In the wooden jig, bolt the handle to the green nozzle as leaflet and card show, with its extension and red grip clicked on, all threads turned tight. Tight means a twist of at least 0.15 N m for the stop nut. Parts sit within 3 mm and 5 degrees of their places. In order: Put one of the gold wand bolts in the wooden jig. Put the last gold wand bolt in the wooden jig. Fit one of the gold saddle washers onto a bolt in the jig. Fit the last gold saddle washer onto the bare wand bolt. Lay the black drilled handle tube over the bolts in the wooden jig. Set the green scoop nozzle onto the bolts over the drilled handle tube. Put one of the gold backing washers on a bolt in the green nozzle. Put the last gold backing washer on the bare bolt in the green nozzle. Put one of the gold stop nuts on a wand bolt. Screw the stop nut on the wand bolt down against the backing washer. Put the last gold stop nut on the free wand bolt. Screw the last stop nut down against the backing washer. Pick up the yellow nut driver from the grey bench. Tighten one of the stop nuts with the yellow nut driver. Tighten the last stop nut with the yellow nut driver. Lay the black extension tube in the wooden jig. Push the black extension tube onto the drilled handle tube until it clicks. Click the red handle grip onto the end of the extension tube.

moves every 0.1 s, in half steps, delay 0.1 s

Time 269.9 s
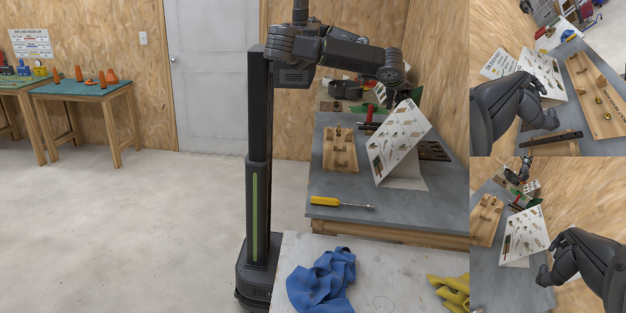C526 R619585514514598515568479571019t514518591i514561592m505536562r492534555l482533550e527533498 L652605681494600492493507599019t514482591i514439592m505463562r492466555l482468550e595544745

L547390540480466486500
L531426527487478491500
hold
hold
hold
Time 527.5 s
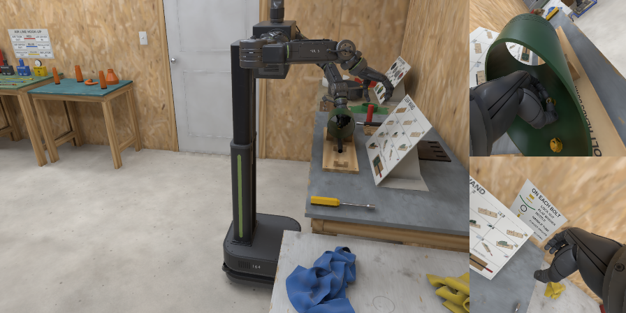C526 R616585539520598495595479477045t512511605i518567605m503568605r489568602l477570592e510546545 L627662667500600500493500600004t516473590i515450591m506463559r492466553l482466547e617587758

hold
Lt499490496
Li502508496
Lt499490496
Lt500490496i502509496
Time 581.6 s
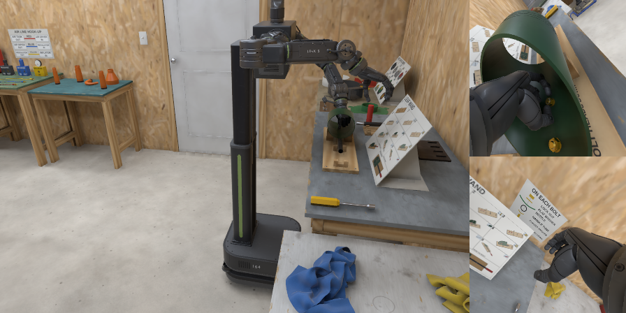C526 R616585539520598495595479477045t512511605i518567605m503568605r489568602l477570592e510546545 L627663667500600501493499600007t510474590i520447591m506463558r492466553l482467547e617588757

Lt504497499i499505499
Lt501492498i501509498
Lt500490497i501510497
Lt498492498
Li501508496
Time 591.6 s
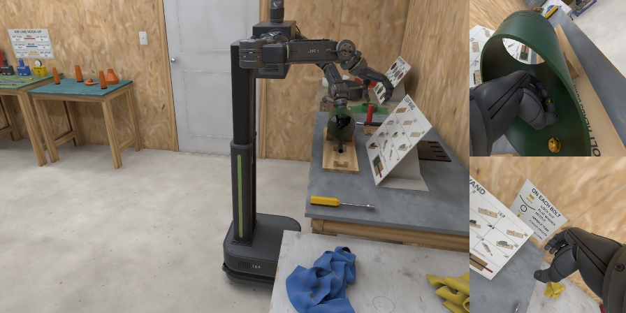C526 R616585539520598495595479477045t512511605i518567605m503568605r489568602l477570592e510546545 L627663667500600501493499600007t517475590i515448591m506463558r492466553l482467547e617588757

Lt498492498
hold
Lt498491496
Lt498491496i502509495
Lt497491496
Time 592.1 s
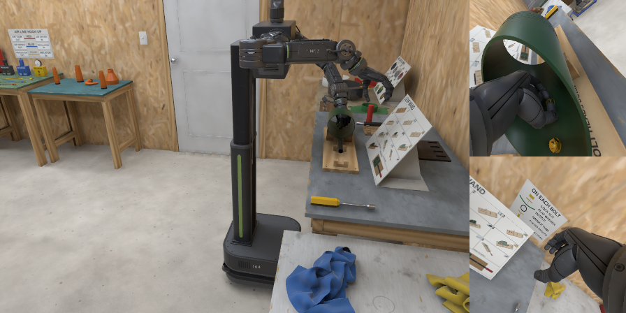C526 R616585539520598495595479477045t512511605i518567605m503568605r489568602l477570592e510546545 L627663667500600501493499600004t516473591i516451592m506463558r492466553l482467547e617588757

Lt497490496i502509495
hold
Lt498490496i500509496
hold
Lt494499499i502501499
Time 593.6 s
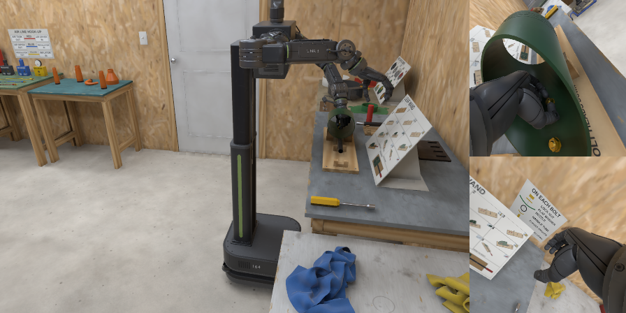C526 R616585539520598495595479477045t512511605i518567605m503568605r489568602l477570592e510546545 L627663667500600501493499600005t517473589i515449591m506463558r492466553l482467547e617588757

hold
L498500502t498492497
Lt497492496i501508496
Li501508496
Lt497491496i502509496
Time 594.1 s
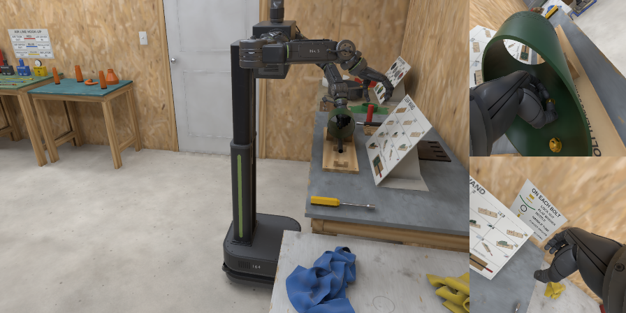C526 R616585539520598495595479477045t512511605i518567605m503568605r489568602l477570592e510546545 L627663667500600501493499600003t515472590i516451591m506463558r492466553l482467547e617587757

hold
Lt497490496
hold
Lt495498499i502501499
Lt494501499i504499499
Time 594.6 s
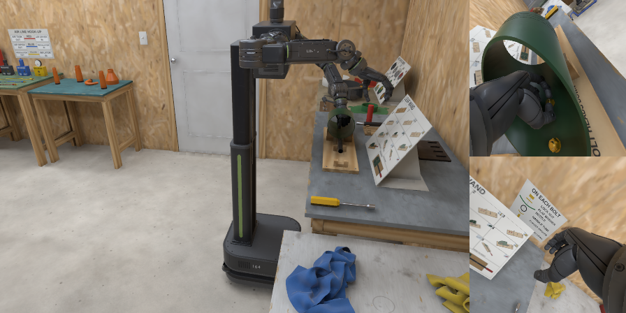C526 R616585539520598495595479477045t512511605i518567605m503568605r489568602l477570592e510546545 L627663667500600501493499600002t512472590i521452592m506463558r492466553l482467547e617588757

Lt494502499i504497499
Lt498503500i501496500
L498498502t504503500i496496500
Lt509503500i492497500
Lt510502500i492498500
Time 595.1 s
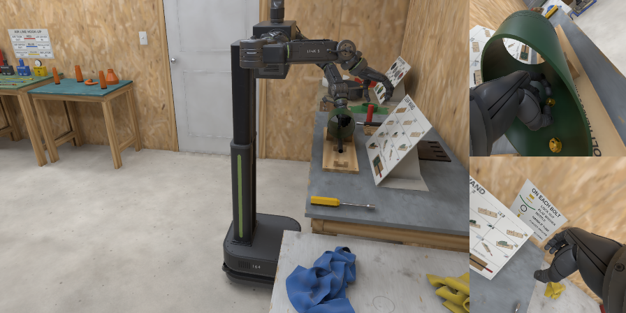C526 R616585539520598495595479477045t512511605i518567605m503568605r489568602l477570592e510546545 L627663667500600501493499600006t509474590i522448591m506463558r492466553l482467547e617588757

L498498502t506500500i495501500
Lt502496499i498505499
Lt500491498i501509498
Lt500490497i502510497
Lt498492498
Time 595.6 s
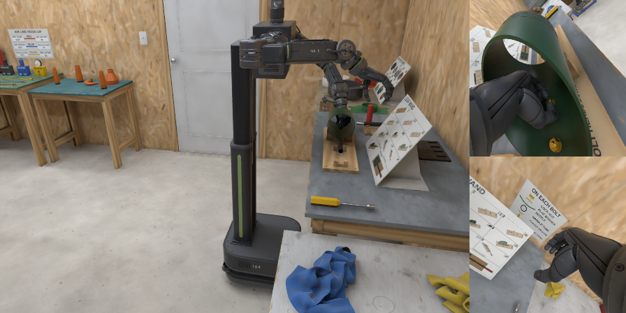C526 R616585539520598495595479477045t512511605i518567605m503568605r489568602l477570592e510546545 L627663667500600501493499600004t517473589i516451591m506463558r492466553l482467547e617588757

hold
hold
Lt498492496
Lt498491496i502508496
Li502509496
Lt497491496
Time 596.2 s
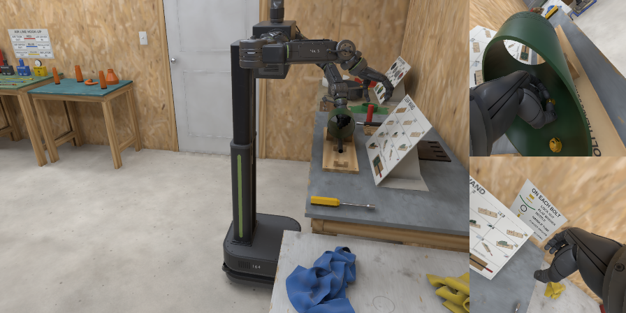C526 R616585539520598495595479477045t512511605i518567605m503568605r489568602l477570592e510546545 L627663667500600501493499600003t514472591i517451592m506463558r492466553l482467547e617587757

Lt498490496
Li498508495
Lt495500499i502500499
Lt494502499i504496499
Li503495500
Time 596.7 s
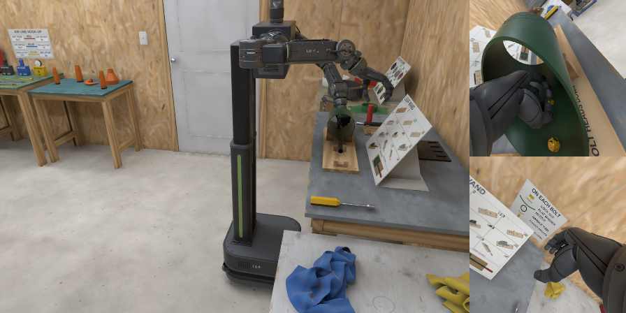C526 R616585539520598495595479477045t512511605i518567605m503568605r489568602l477570592e510546545 L626663668500600501493499600000t511470590i522454591m506463558r492466553l482467547e617588757

Lt501504500i498495500
Lt507503500i493496500
Lt510503500i491497500
Lt508501500i494499500
Lt504498500i497504500
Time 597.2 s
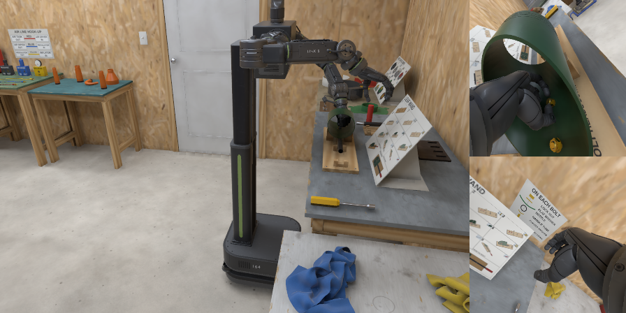C526 R616585539520598495595479477045t512511605i518567605m503568605r489568602l477570592e510546545 L627663667500600501493499600008t513475590i518447591m506463558r492466553l482467547e617588757

Lt501493498i500508498
Lt500490497i501511497
Lt498492498
hold
Lt498492497i502508496
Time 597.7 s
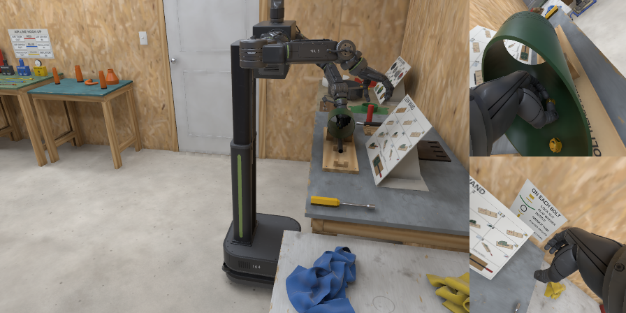C526 R616585539520598495595479477045t512511605i518567605m503568605r489568602l477570592e510546545 L627663667500600501493499600003t516473590i515451591m506463558r492466553l482467547e617587757

Lt498492496
Lt498491496
Lt498491496i502509496
Lt498491496
Lt498490496
hold
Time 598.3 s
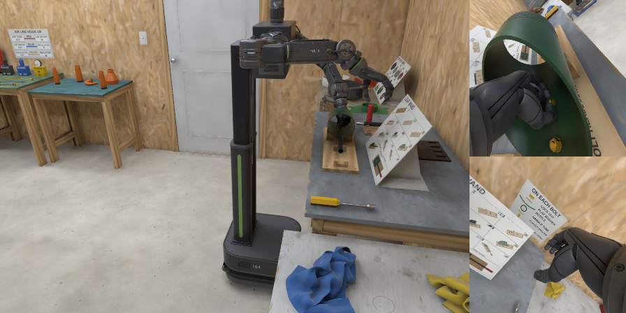C526 R616585539520598495595479477045t512511605i518567605m503568605r489568602l477570592e510546545 L627663667500600501493499600002t513472591i519452592m506463558r492466553l482467547e617587757

Lt495499499i503501499
Lt494502499i505499499
Li505498499
Lt500503500i501496500
Lt505503500i495495500
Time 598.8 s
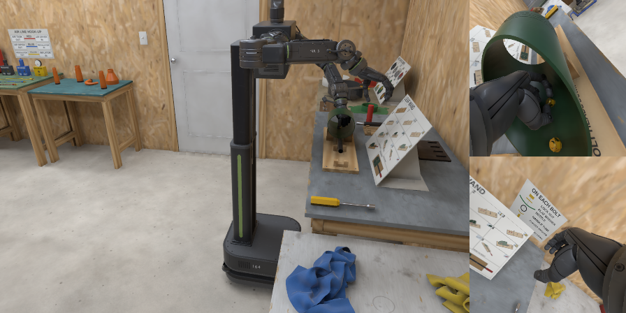C526 R616585539520598495595479477045t512511605i518567605m503568605r489568602l477570592e510546545 L627663667500600501493499600003t507472590i524451591m506463558r492466553l482467547e617588757

Lt509503500i491496500
Lt509502500i492498500
Lt506499500i496502500
Lt502494499i499507499
Lt500490497i501511497
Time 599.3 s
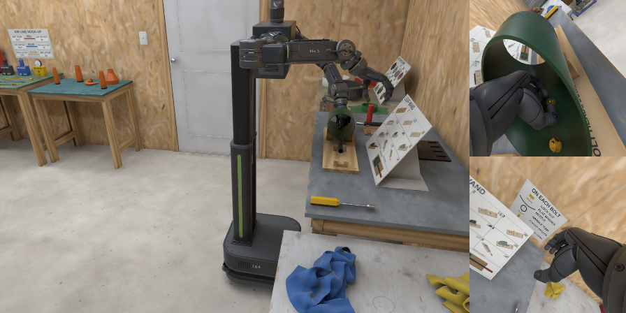C526 R616585539520598495595479477045t512511605i518567605m503568605r489568602l477570592e510546545 L627663667500600501493499600008t517476590i515447591m506463558r492466553l482467547e617588757

Lt498491497
Li502508496
Lt498492497
Lt498492497
Li502509496
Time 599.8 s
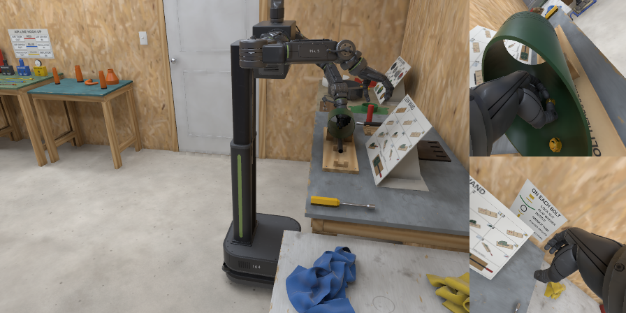C526 R616585539520598495595479477045t512511605i518567605m503568605r489568602l477570592e510546545 L627663667500600501493499600003t516472590i516451592m506463558r492466553l482467547e617587757

Lt498491496
Lt497491496
hold
Lt498490496i499509496
Lt496498499i502502499
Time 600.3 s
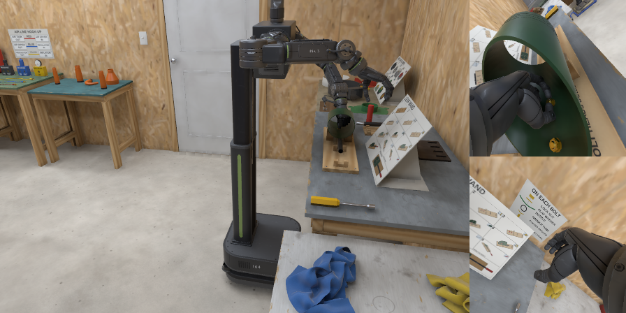C526 R616585539520598495595479477045t512511605i518567605m503568605r489568602l477570592e510546545 L627663667500600501493499600002t512472591i520452592m506463558r492466553l482467547e617587757

Lt494501499i503499499
Lt494502499i503497499
Lt498503500i502496500
Lt503503500i497496500
Lt508503500i493496500
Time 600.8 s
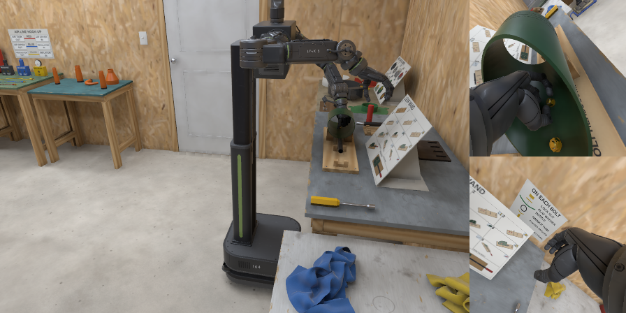C526 R616585539520598495595479477045t512511605i518567605m503568605r489568602l477570592e510546545 L627663667500600501493499600005t507473590i524450591m506463558r492466553l482467547e617588757

Lt510502500i492497500
Lt507500500i494500500
Lt504497499i498505499
Lt501492498i501509498
Lt500490497i502510497
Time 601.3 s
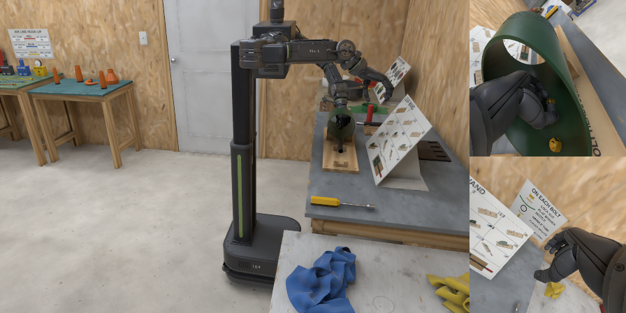C526 R616585539520598495595479477045t512511605i518567605m503568605r489568602l477570592e510546545 L627663667500600501493499600005t517474590i515449591m506463558r492466553l482467547e617588757

Lt498492498i501508497
hold
Lt497492497i501508496
Lt498492496
Lt498491496i503509496
Lt498491496
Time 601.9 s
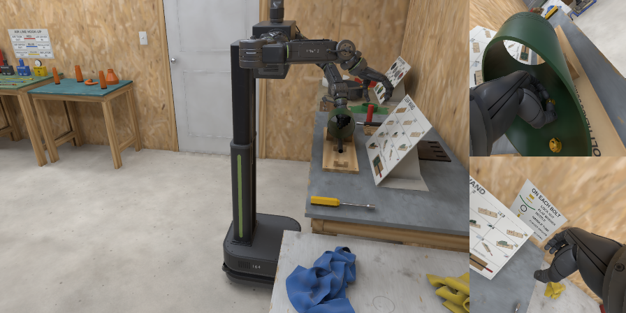C526 R616585539520598495595479477045t512511605i518567605m503568605r489568602l477570592e510546545 L627663667500600501493499600003t515472591i516451592m506463558r492466553l482467547e617587757

Lt498491496
Lt498490496
Li499509496
Lt495499499i503500499
Lt494502499i504498499
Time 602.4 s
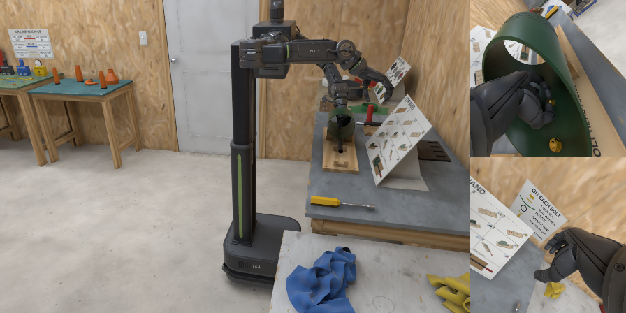C526 R616585539520598495595479477045t512511605i518567605m503568605r489568602l477570592e510546545 L627663667500600501493499600001t512471591i521452592m506463558r492466553l482467547e617587757

Li502495500
Lt500504500i499495500
Lt506503500i494496500
Lt509503500i491497500
Lt509501500i493499500
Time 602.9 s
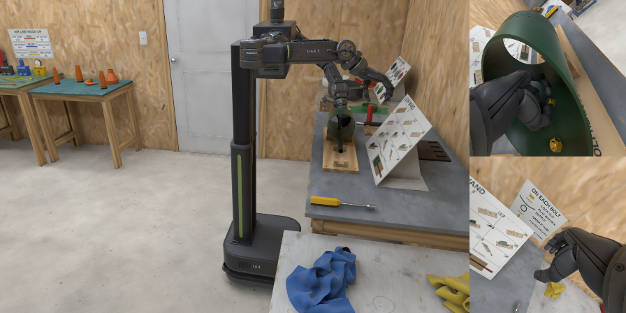C526 R616585539520598495595479477045t512511605i518567605m503568605r489568602l477570592e510546545 L627663667500600501493499600006t509474590i522448591m506463558r492466553l482467547e617588757

Lt505498499i497503499
L498500502t502494498i500507498
Lt500490497i501510497
Lt498492498i501509497
hold
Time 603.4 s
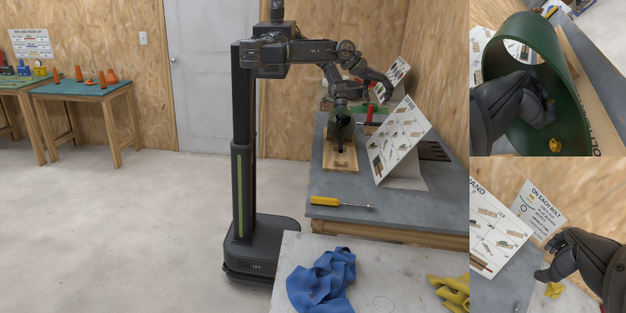C526 R616585539520598495595479477045t512511605i518567605m503568605r489568602l477570592e510546545 L627663667500600501493499600004t517473589i515450590m506463558r492466553l482467547e617588757

Lt498492497i502508496
Li502508496
Lt498491496
Li502509496
Lt498491496
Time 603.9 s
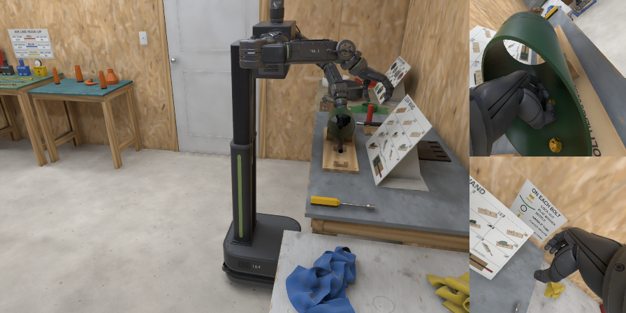C526 R616585539520598495595479477045t512511605i518567605m503568605r489568602l477570592e510546545 L627663667500600501493499600003t514472590i517451591m506463558r492466553l482467547e617588757

Lt498490496
hold
Lt496498500i503501500
Lt494501499i504499499
Lt494502499i505498499
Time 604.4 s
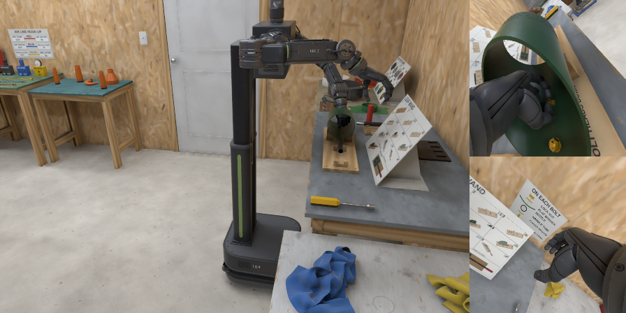C526 R616585539520598495595479477045t512511605i518567605m503568605r489568602l477570592e510546545 L627663667500600501493499600001t510471590i521452592m506463558r492466553l482467547e617588757

Lt498503500i501496500
Lt504503500i496496500
Lt509503500i492496500
Lt510502500i492498500
Lt506500500i495501500
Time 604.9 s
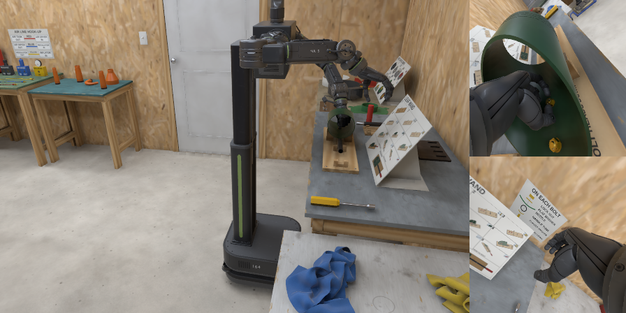C526 R616585539520598495595479477045t512511605i518567605m503568605r489568602l477570592e510546545 L627663667500600501493499600008t513475590i518447591m506463558r492466553l482467547e617588757

Lt503496499i499506499
Lt500491498i501510498
Lt500490497i502510497
Lt498492498
Lt498492497i501508496
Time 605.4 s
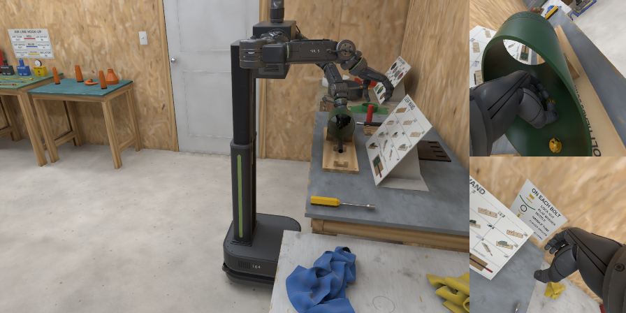C526 R616585539520598495595479477045t512511605i518567605m503568605r489568602l477570592e510546545 L627663667500600501493499600003t517473590i516451592m506463558r492466553l482467547e617588757

hold
Lt498492496i501508495
hold
Lt498491496i503509495
Lt498491496
hold
Lt499491496
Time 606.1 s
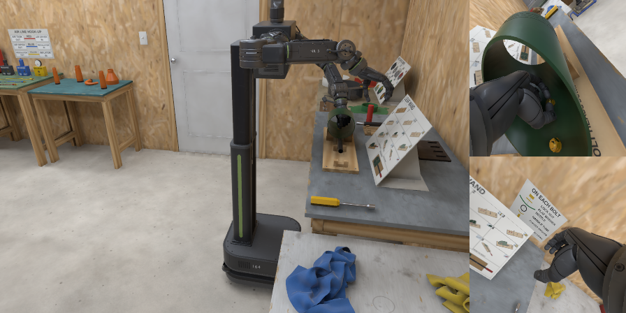C526 R616585539520598495595479477045t512511605i518567605m503568605r489568602l477570592e510546545 L627663667500600501493499600002t513472590i519452591m506463558r492466553l482467547e617587757

Lt496501500i501499500
Lt496502500i503496500
Lt497503500i502496500
Lt501503500i499496500
Lt505502500i494497500
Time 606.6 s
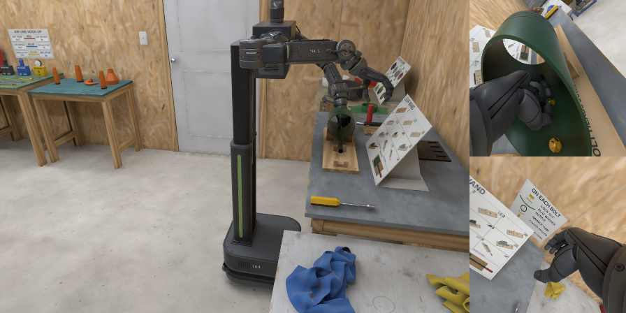C526 R616585539520598495595479477045t512511605i518567605m503568605r489568602l477570592e510546545 L627663667500600501493499600005t509473590i522449591m506463558r492466553l482467547e617588757

Lt508502500i493498500
Lt506500500i495500500
Lt503497499i498504499
Lt501493498i501509498
Lt500490497i502511497
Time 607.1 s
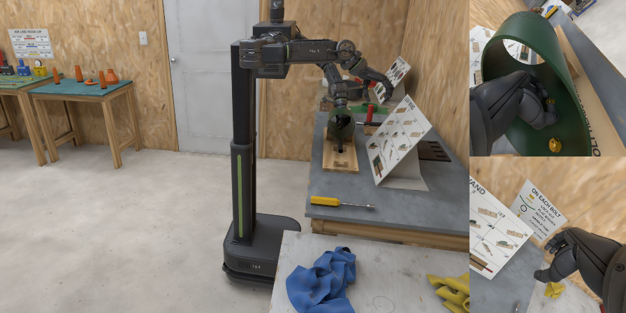C526 R616585539520598495595479477045t512511605i518567605m503568605r489568602l477570592e510546545 L627663667500600501493499600007t517475590i515448591m506463558r492466553l482467547e617588757

Lt498492498
hold
Li501508496
Lt499492496
hold
Lt499492496i502508495
hold
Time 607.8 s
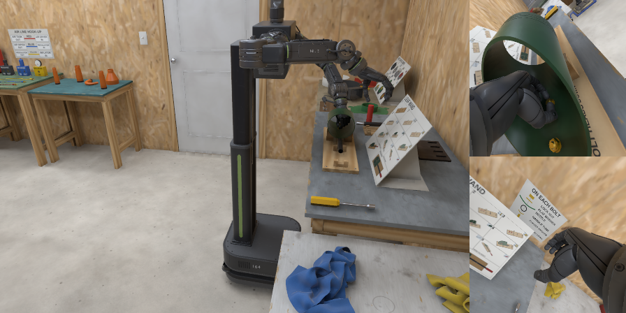C526 R616585539520598495595479477045t512511605i518567605m503568605r489568602l477570592e510546545 L627663667500600501493499600003t515472591i515451592m506463558r492466553l482467547e617588757

hold
Lt498492496
Lt498501499i500500499
Lt499503499i501496499
hold
Li500496500
Lt502502500i498498500
